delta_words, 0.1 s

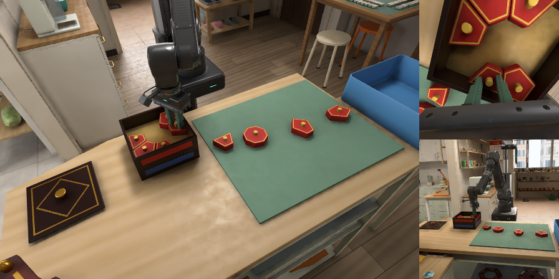R -140 525 588, 0 100 0, -83 0 55, 25. Base. Camera 616, -4 72 69, 100 6 0

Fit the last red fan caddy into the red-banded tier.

R up 4 tipaway 0 B500500500
